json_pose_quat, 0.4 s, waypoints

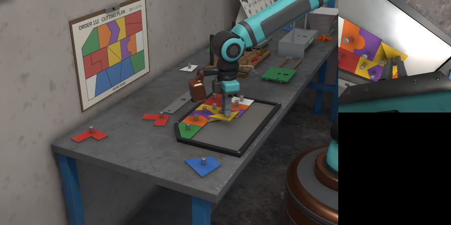R 484 341 829, 0 0 -100, -54 84 0, 13. Base. Camera 187 1612 1465, 33 -84 -44, -94 -35 -4
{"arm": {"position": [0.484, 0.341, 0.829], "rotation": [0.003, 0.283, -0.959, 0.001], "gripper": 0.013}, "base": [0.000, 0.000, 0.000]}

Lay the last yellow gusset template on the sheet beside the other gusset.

{"arm": {"position": [0.483, 0.341, 0.822], "rotation": [0.002, 0.284, -0.959, 0.000], "gripper": 0.000}}
